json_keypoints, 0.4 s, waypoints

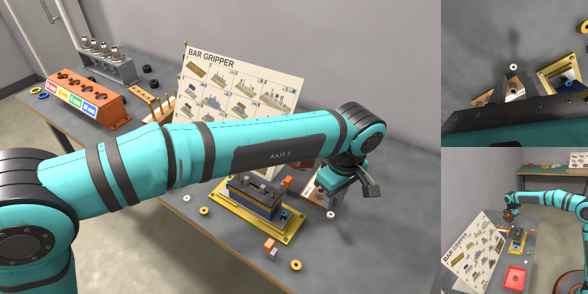R 573 -507 66, 0 1 -100, -80 60 0, 32. Camera 90 -457 666, 66 32 -68, 37 -93 -9
{"arm": {"points": [573.1, -508.2, 186.0, 593.6, -523.2, 65.9, 552.2, -491.8, 66.2]}}

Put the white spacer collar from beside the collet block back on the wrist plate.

{"arm": {"points": [572.9, -511.9, 133.8, 593.7, -527.4, 13.8, 552.6, -495.8, 13.8]}}
